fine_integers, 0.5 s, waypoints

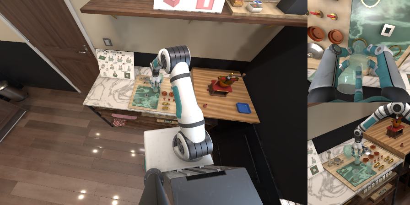R 672 75 986, 5 -4 -100, 87 50 3, 49, tips 0 -32 146, 30 -10 146, 19 26 146, -19 27 146, -31 -10 146. Base. Camera 10 179 1791, 50 -6 -86, -13 -99 0
67229,7508,98648,15430,26632,-115,4897,0,-3220,14611,3018,-991,14586,1921,2597,14642,-1945,2661,14637,-3138,-1001,14617,0,0,0

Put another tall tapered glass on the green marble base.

67295,7535,97057,15428,26629,-116,3431,0,-2193,14191,1695,-559,13998,1089,1304,14103,-1137,1349,14097,-1631,-430,14015,-1,-6,0
